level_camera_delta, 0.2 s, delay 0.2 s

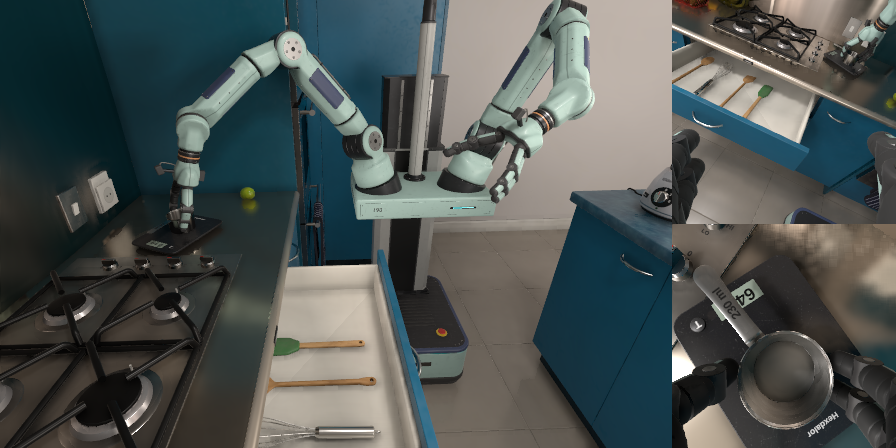R -480 467 962, -27 95 -15, -49 0 87, 84, tips 0 -54 177, 15 52 178, -15 52 178. L 337 291 840, -81 57 -17, -39 -30 87, 152, tips 0 92 177, 15 -91 178, -15 -91 178. Camera 681, -1 46 89, 100 2 0

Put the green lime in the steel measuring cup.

R505488501503500501507t500496500i500504500m500504500 L500500500
